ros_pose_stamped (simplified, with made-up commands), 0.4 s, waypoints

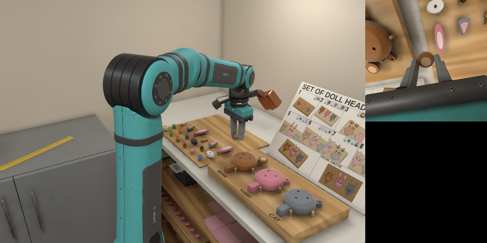R 520 385 98, 0 0 -100, -18 98 0, 33. Base. Camera -10 -617 666, 28 87 -41, 95 -32 -3
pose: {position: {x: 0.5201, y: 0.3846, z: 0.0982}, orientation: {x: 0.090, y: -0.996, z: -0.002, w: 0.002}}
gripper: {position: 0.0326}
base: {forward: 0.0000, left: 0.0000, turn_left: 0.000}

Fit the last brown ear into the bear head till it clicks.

pose: {position: {x: 0.5431, y: 0.3046, z: 0.0958}, orientation: {x: 0.092, y: -0.996, z: 0.002, w: 0.001}}
gripper: {position: 0.0261}
base: {forward: 0.0002, left: 0.0002, turn_left: 0.000}
